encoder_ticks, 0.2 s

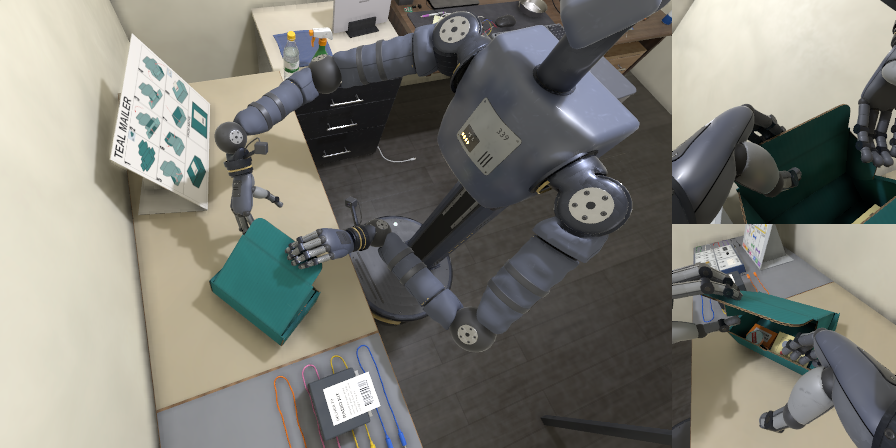R joints 55 32 -56 65 104 -70 -13, 574 -113 955, -50 42 -76, 72 69 -9, 83, tips 15 -2 124, 21 96 125, 4 96 126, -12 96 122, -27 95 107. L joints 40 22 -87 100 -65 -81 102, 558 13 1002, 93 -4 -37, -38 -2 -93, 33, tips 15 -22 125, 21 -70 125, 4 -71 125, -12 -71 121, -28 -74 109. Torso joints 771. Base. Camera 669 267 1747, -28 -35 -90, -90 42 12
2678,2416,1412,2789,3230,1256,1901,83,15,-2,124,21,96,125,4,96,126,-12,96,122,-27,95,107,2502,2301,1059,3188,1308,1124,3208,33,15,-22,125,21,-70,125,4,-71,125,-12,-71,121,-28,-74,109,771,0,0,2048

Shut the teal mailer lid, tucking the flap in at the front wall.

2678,2416,1412,2789,3230,1256,1901,83,15,-2,124,22,96,125,4,96,125,-12,96,122,-28,97,106,2509,2315,1084,3203,1359,1147,3207,32,15,-23,125,22,-69,125,4,-71,125,-12,-72,121,-28,-74,109,771,0,0,2048
